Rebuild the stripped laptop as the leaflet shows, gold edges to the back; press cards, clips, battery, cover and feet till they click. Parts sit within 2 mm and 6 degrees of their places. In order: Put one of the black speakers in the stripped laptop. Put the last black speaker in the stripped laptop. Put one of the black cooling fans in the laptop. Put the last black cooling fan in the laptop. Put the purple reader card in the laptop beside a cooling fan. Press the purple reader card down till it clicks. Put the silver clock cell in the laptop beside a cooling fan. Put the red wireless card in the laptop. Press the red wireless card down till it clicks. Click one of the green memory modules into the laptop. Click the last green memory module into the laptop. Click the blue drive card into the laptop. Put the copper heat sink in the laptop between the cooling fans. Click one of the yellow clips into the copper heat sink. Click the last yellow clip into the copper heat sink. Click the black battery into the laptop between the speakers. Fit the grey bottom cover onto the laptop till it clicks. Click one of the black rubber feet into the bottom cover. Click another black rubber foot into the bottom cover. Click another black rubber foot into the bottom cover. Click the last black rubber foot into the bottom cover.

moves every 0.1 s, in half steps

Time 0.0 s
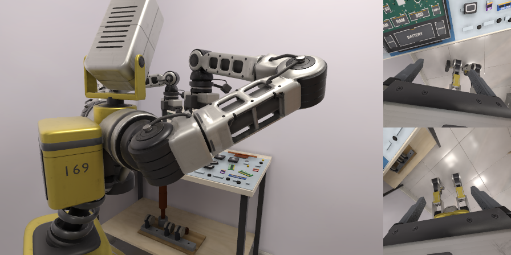C511 R506537415500600500558500418110e551495360 L478549497500600500557500418110e407506507

hold
R500494500 L500494500
R500482500e500482500 L500482500e500482500
R500464500e500464500 L500464500e500464500
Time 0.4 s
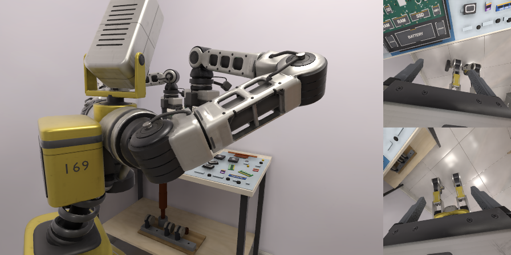C511 R506534415500600500558500418110e551494360 L478546497500600500557500418110e407505507

R500452500e500454500 L500452500e500454500
R500448500e498454499 L500448500e500454500
R500452500e498456499 L500452500e500456500
R500460500e500460500 L500460500e500460500
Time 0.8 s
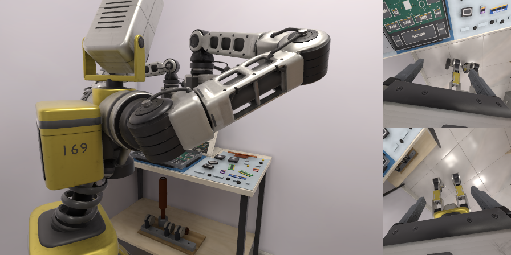C511 R506525415500600500558500418110e551484360 L478536497500600500557500418110e407495507

R500470500e502464501 L500470500e499462502
R500484500e504474501 L500484500e499474502
hold
hold
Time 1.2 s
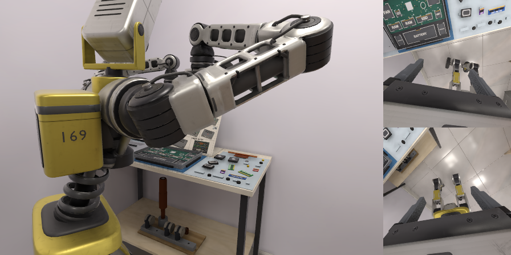C511 R506520415500600500558500418110e552478361 L478532497500600500558500418110e407489507

hold
hold
hold
B500500503
B500500509
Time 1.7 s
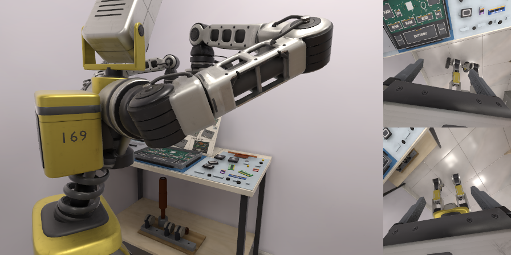C511 R506520416500600500558500419110e552478361 L477532497500600500558500419110e407489507

B500500517
B500500526
B500500534
L497500501 B500500542
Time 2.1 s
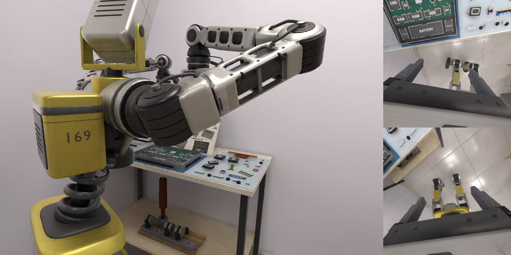C511 R503520421500600500565500424110e553478369 L467532500500600500565500424110e398489504

B500500549
R499500502 B500500555
B500500561
B500500567
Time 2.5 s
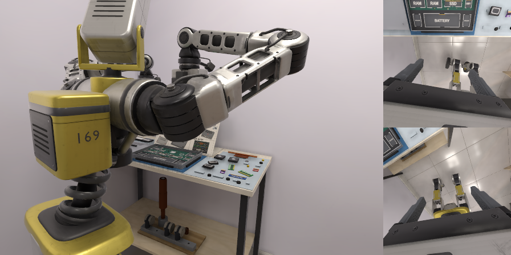C511 R497520430500600500575500434110e554478387 L450532502500600500575500434110e379490495

B500500572
B500500575
L498500499 B500500578
B500500581
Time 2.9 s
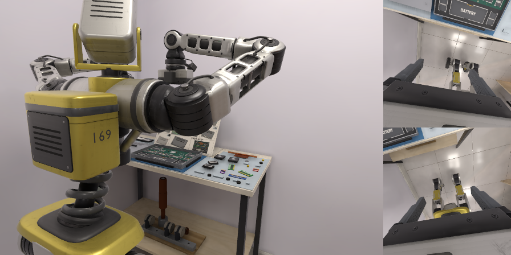C511 R486521440500600500588500453110e551478412 L423532500500600500588500453110e356490477

B500500583
B500500583
B500500582
B500500581
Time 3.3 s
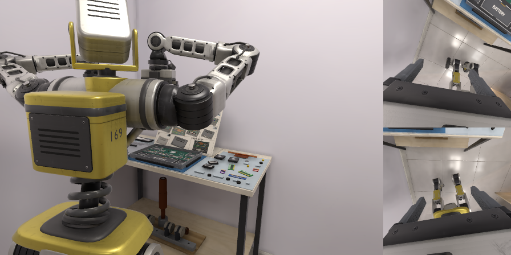C511 R468520450500600500598500479110e541478437 L392532490500600500598500479110e335490452

B500500579
B500500577
B500500573
B500500568
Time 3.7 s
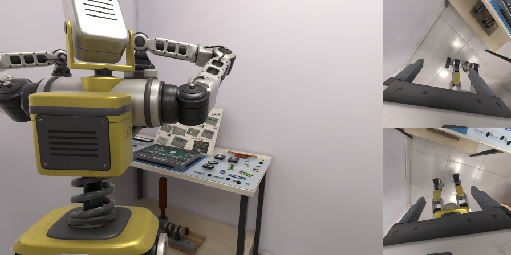C511 R453520454500600500600500502110e526478458 L369532475500600500600500502110e323490425

B500500563
L502498501 B500500557
B500500551
B500500544
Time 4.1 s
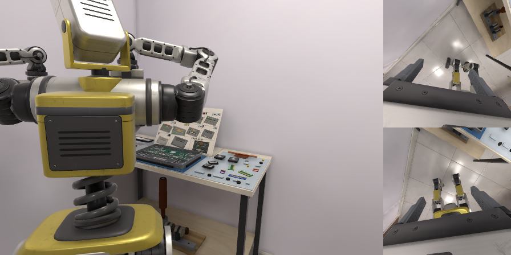C511 R442520454500600500599500517110e511478471 L357532463500600500599500517110e317490404

B500500536
B500500528
B500500521
L501500503 B500500512
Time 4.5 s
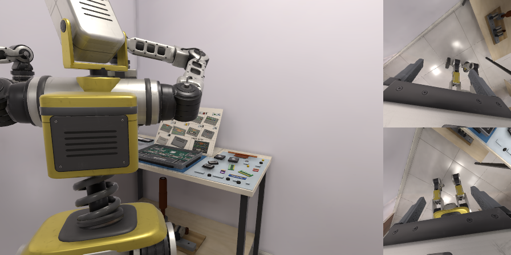C511 R436520454500600500597500526110e503478477 L350532455500600500597500526110e316490392

R503500499 B501500504
B509500498
B521500494
B535500490
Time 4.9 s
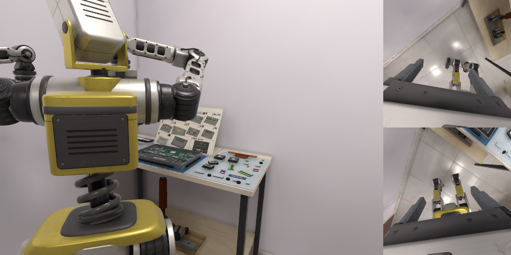C511 R435520459500600500597500525110e503478481 L349532461500600500597500525110e315489396

B546499486
R499500504 B554499484
B560499483
B563499482
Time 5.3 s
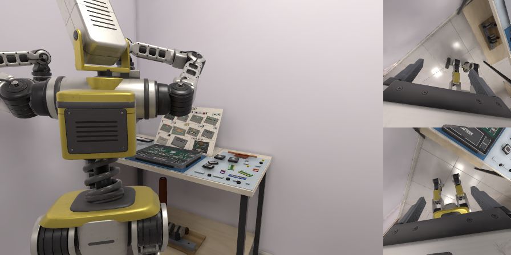C511 R433520483500600500598500521110e501478500 L347532489500600500598500520110e311489424

B562499482
B558499483
L501500498 B552499484
B544499487
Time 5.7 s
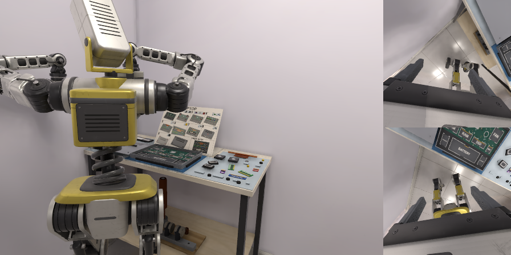C511 R432520508500600500599500516110e501478522 L346532518500600500599500515110e307489456

B533500490
B520500494
hold
hold
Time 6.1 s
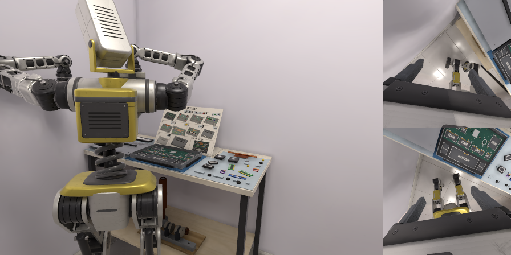C511 R432520515500600500599500514110e502478530 L346532527500600500599500514110e306489468

hold
hold
hold
hold
hold
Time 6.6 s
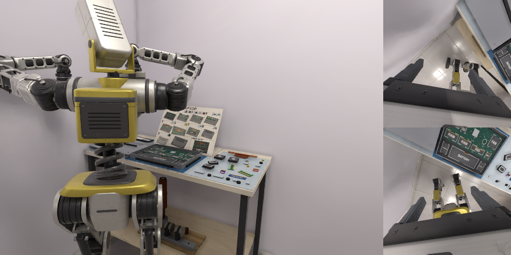C511 R432520514500600500599500514110e502478530 L346532526500600500599500514110e306489468

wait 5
B501500500
B505500500
B508500500
hold
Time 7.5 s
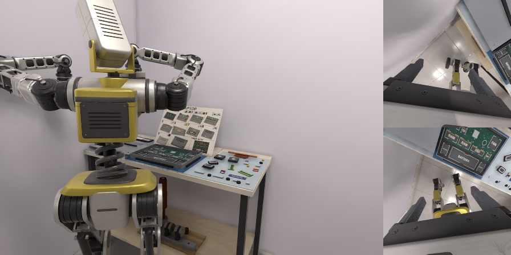C511 R432520516500600500599500514110e501478532 L346532527500600500599500514110e305489470

hold
hold
R517510500
R536526506500500500460
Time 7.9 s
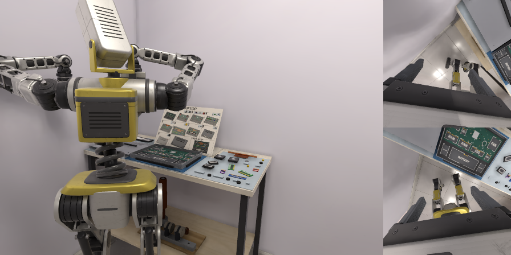C511 R433521517500600500599500514110e503479532 L346532528500600500599500514110e305489470

R559540508500500500460
R576550508500500500462
R590560511
R598566512
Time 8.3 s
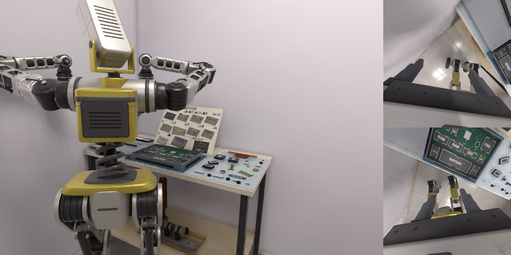C511 R449532519500600500599500514060e519489529 L346532528500600500599500514110e305489470

R603568512
R603566512
R599566517501502498500
R599566521
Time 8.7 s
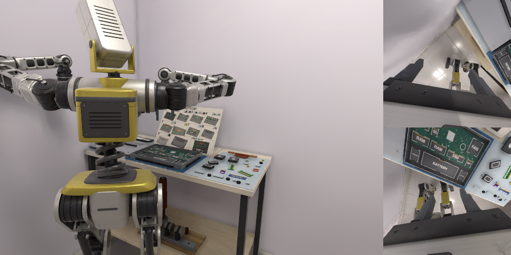C511 R471546522500600500599500514060e542502514 L346532528500600500599500514110e305489470

R600566519
R602566514
R602566507
R602566503
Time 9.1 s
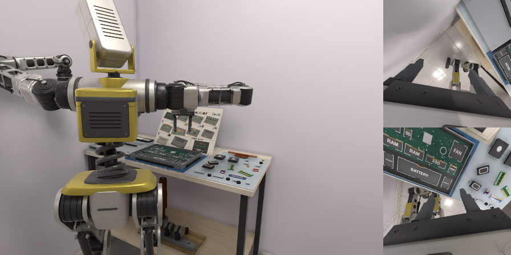C511 R490559525500600500599500513060e555510490 L346532528500600500599500514110e305489470

R601566505
R602566509
R601568511e506502429 Le500500500
R599568510500502500500e503502448
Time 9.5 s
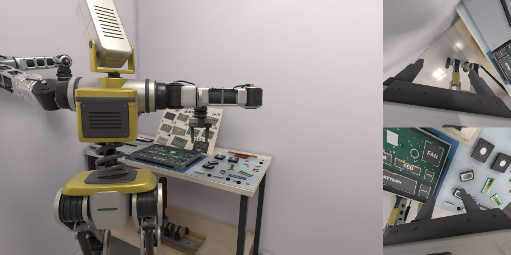C511 R514576527500600500599500513060e559511471 L346532528500600500599500514110e305489470

R588564511e501498468
R574560509e501496485
R547550505e501500496
R525538503
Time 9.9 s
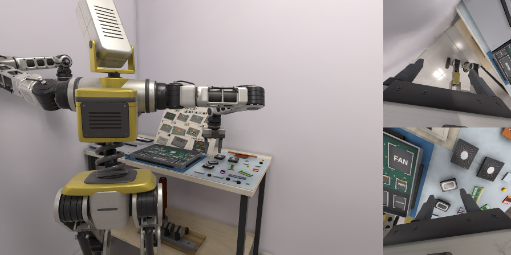C511 R529588529500600500599500512060e559511467 L346532528500600500599500514110e305490470

R509520504
R502508501
R500502500
hold
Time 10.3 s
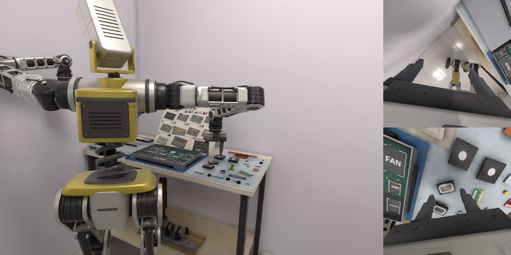C511 R531592529500600500599500512060e559511467 L346532528500600500599500514110e305490470

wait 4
R499500502
hold
hold
hold
R499516502500498500500
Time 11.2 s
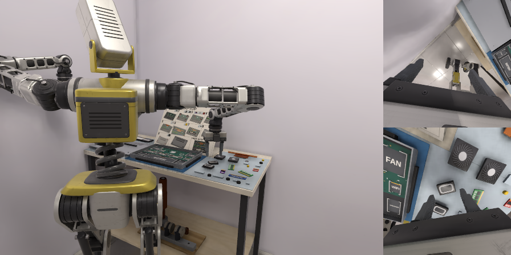C511 R531592529500600500599500512060e559511468 L346532528500600500599500514110e305490470

R499532504500496500500
R499538504500494500500
R497536503
R499528502
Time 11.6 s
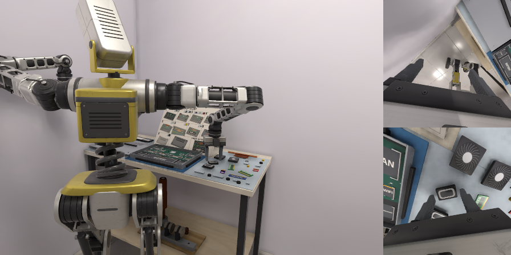C511 R531599530500600500599500515060e559512472 L346532528500600500599500514110e305490470

R500520500
R500512500
hold
hold
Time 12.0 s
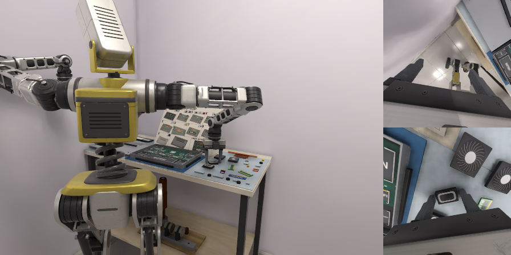C511 R531602530500600500599500515060e559512473 L346532528500600500599500514110e305490470

R500500500500500500481
hold
hold
hold
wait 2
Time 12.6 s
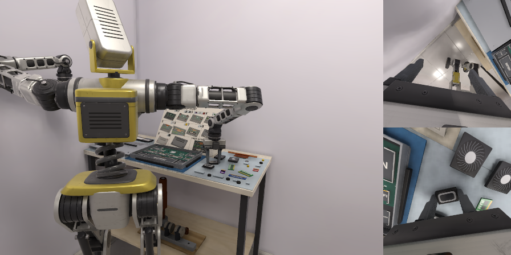C511 R531602530500600500599500515049e559512473 L346532528500600500599500514110e305490470

R500480500500500500490
R497460501500498500500
R484436502500492500500
R466424506500484500500
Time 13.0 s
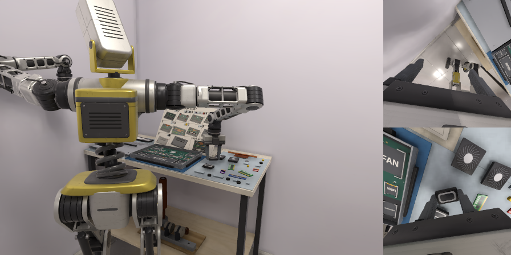C511 R530596530500600500599500517049e559511470 L346532528500600500599500514110e305490470

R430438516500476500500
R395464522500470500500
R377486525500468500500
R374496526500468500500e474514617
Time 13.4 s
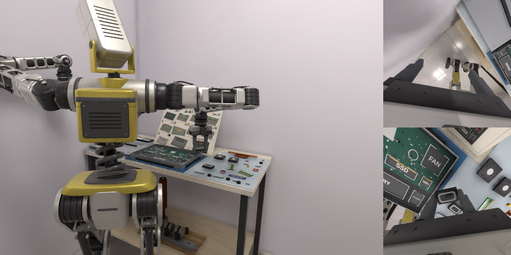C511 R509585534500600500593500538049e557513483 L346532528500600500599500514110e305490470

R371500527500468500500e460508626
R371500527500468500500
R374500526499468502500
R375500524499468502500
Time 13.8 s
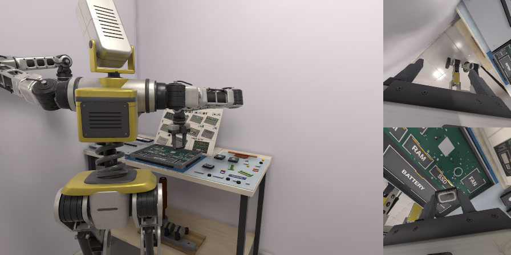C511 R482585540501600500581499559049e545515509 L346532528500600500599500514110e305489470

R372500526499468502500e408506606
R372500526502468501500
R374500526502468501500
R374502526499468502500
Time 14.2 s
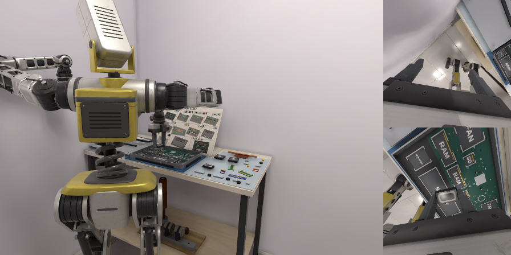C511 R454585545501600500565499576049e524517530 L346532528500600500599500514110e305489470

R384512524499470502500
R400524521502474501500
R435532513502482501500e436512520
R469534507501490503500
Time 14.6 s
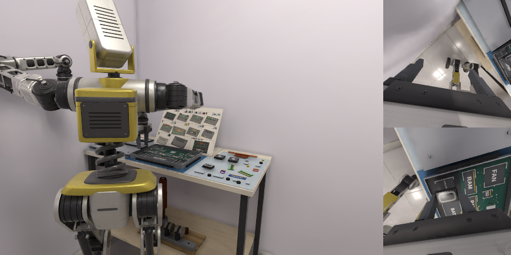C511 R433589549501600500549500587049e503520539 L346532528500600500599500514110e305489470

R492524503
R499510502
hold
hold
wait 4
